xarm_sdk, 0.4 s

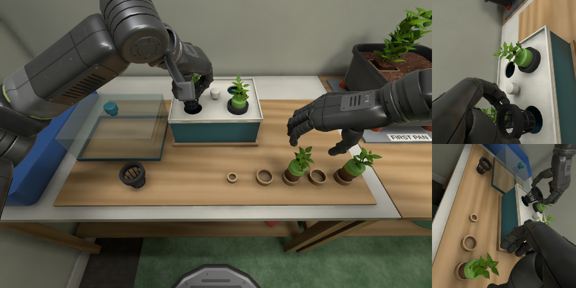R 399 -200 943, 16 -6 -99, 39 92 0, 59, tips 15 10 125, 21 84 126, 4 84 126, -13 84 121, -28 86 109. L 563 62 959, 33 25 -91, -61 80 0, 51, tips 15 -12 125, 24 -77 125, 6 -78 126, -10 -42 56, -22 -42 51. Base. Head 0 41. Camera 169 -1 1244, 61 0 -79, 0 -100 0
right.set_servo_cartesian([399.4, -200.0, 943.4, 179.9, 9.7, 156.8])
right.set_gripper_position(523)
right.move_thumb(15.0, 9.6, 124.8)
right.move_index(21.0, 83.6, 125.8)
right.move_middle(4.2, 83.9, 125.7)
right.move_ring(-12.6, 84.4, 121.5)
right.move_little(-27.6, 86.4, 109.1)
left.set_servo_cartesian([563.0, 61.8, 958.7, -179.9, 24.3, -142.7])
left.set_gripper_position(449)
left.move_thumb(14.8, -11.8, 124.6)
left.move_index(24.3, -77.4, 125.3)
left.move_middle(6.4, -77.7, 125.5)
left.move_ring(-9.8, -42.5, 55.8)
left.move_little(-22.2, -42.2, 50.7)
base.move(0.0, 0.0, 0.0)
head.move(-0.1, 41.4)

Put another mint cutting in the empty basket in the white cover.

right.set_servo_cartesian([399.4, -199.9, 910.9, 179.9, 9.7, 157.3])
right.set_gripper_position(526)
right.move_thumb(15.0, 9.8, 124.8)
right.move_index(21.0, 83.4, 125.8)
right.move_middle(4.2, 83.7, 125.7)
right.move_little(-27.4, 86.4, 109.0)
left.set_servo_cartesian([564.6, 60.4, 934.0, -179.9, 24.3, -142.7])
left.set_gripper_position(319)
left.move_thumb(15.3, -23.4, 123.7)
left.move_index(23.6, -71.1, 124.6)
left.move_middle(6.3, -72.3, 124.3)
left.move_ring(-9.9, -42.2, 55.8)
left.move_little(-21.9, -42.2, 50.7)
base.move(0.0, 0.1, 0.0)
